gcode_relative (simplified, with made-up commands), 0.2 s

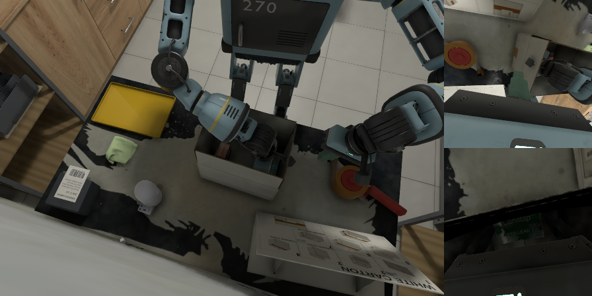R 425 59 800, 3 24 -97, 99 -14 0, 108. L 458 172 1038, -5 -31 -95, -15 -94 32, 0. Base. Camera 768 -28 1727, -39 -9 -92, -17 98 -2

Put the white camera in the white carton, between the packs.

T1 G91 G1 X0.8 Y0.6 Z43.8
T2 G91 G1 X0.0 Y0.0 Z0.0 A0.0 B0.0 C0.0 S0.3
